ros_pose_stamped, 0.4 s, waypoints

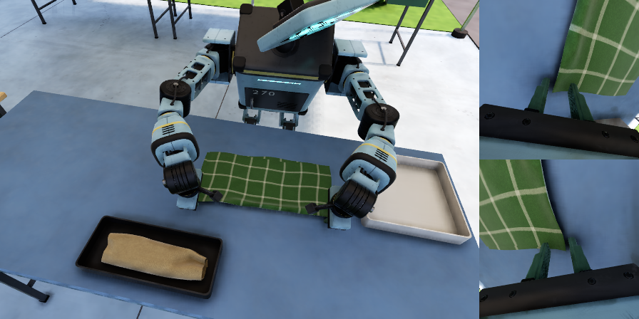R 627 -223 23, -33 1 -94, 94 0 -33, 32. L 628 187 23, -33 -1 -94, -94 -1 33, 32. Base. Camera 1068 -49 750, -65 -6 -76, -13 99 3
right_pose: {position: {x: 0.6274, y: -0.2234, z: 0.0228}, orientation: {x: -0.699, y: -0.696, z: 0.116, w: 0.120}}
right_gripper: {position: 0.0315}
left_pose: {position: {x: 0.6280, y: 0.1872, z: 0.0234}, orientation: {x: 0.700, y: -0.694, z: -0.117, w: 0.121}}
left_gripper: {position: 0.0325}
base: {forward: 0.0000, left: 0.0000, turn_left: 0.000}

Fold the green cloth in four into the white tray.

right_pose: {position: {x: 0.6142, y: -0.1916, z: 0.0677}, orientation: {x: -0.707, y: -0.705, z: 0.034, w: 0.039}}
left_pose: {position: {x: 0.6392, y: 0.1539, z: 0.0682}, orientation: {x: 0.767, y: -0.639, z: -0.037, w: 0.040}}
base: {forward: 0.0000, left: -0.0001, turn_left: 0.000}
